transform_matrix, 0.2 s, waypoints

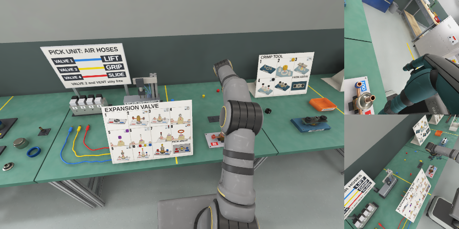R 484 -196 230, 0 -1 -100, -79 -61 0, 61, tips 13 -11 103, 13 89 104, 5 37 63. Base. Camera 20 150 736, 69 -8 -72, -11 -99 0
matrix: 0.612 -0.791 0.004 0.484 -0.791 -0.612 -0.006 -0.196 0.007 0.001 -1.000 0.230; gripper: 0.061; thumb: 0.013 -0.011 0.103; index: 0.013 0.089 0.104; middle: 0.005 0.037 0.063
base: 0.000 0.000 0.000

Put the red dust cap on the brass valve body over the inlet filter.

matrix: 0.612 -0.791 0.003 0.484 -0.791 -0.612 -0.006 -0.196 0.007 0.001 -1.000 0.233; thumb: 0.013 -0.011 0.104; index: 0.013 0.088 0.104
